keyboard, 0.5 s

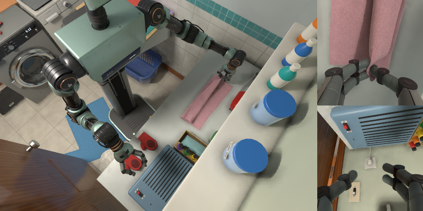R -95 889 39, 53 64 -55, 72 0 69, 45, tips 0 -32 145, 12 31 146, -12 30 146. L 440 1100 644, -6 100 5, -84 -8 54, 0, tips 0 8 143, 12 -8 145, -12 -7 144. Base. Camera 2033, 0 93 37, 100 0 0

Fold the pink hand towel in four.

L> d25 f28 s13 e4 j1
